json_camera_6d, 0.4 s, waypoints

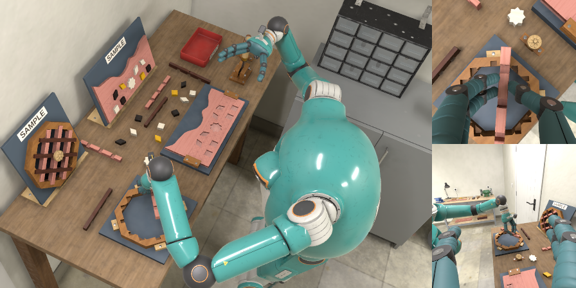R 80 -246 1544, -56 66 -50, -82 -50 26, 126, tips 0 -75 146, 12 74 147, -12 74 147. L -203 139 1559, -21 30 93, 96 -13 26, 11, tips 0 13 145, 12 -14 147, -12 -14 146. Base. Camera 1462, 12 -59 -80
{"right": {"position": [0.080, -0.246, 1.544], "rotation": [0.077, -0.556, -0.827, -0.823, -0.504, 0.262], "gripper": 0.126, "thumb": [0.000, -0.075, 0.146], "index": [0.012, 0.074, 0.147], "middle": [-0.012, 0.074, 0.147]}, "left": {"position": [-0.203, 0.139, 1.559], "rotation": [-0.199, -0.946, 0.257, 0.957, -0.131, 0.260], "gripper": 0.011, "thumb": [0.000, 0.013, 0.145], "index": [0.012, -0.014, 0.147], "middle": [-0.012, -0.014, 0.146]}, "base": [0.000, 0.000, 0.000]}

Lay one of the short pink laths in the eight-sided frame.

{"right": {"position": [0.077, -0.244, 1.542], "rotation": [0.076, -0.553, -0.830, -0.820, -0.508, 0.264], "gripper": 0.126, "thumb": [0.000, -0.075, 0.146], "index": [0.012, 0.074, 0.147], "middle": [-0.012, 0.074, 0.147]}, "left": {"position": [-0.205, 0.140, 1.558], "rotation": [-0.200, -0.946, 0.256, 0.957, -0.133, 0.257], "gripper": 0.000, "thumb": [0.000, 0.006, 0.142], "index": [0.012, -0.007, 0.145], "middle": [-0.012, -0.009, 0.145]}, "base": [0.056, 0.057, 0.071]}
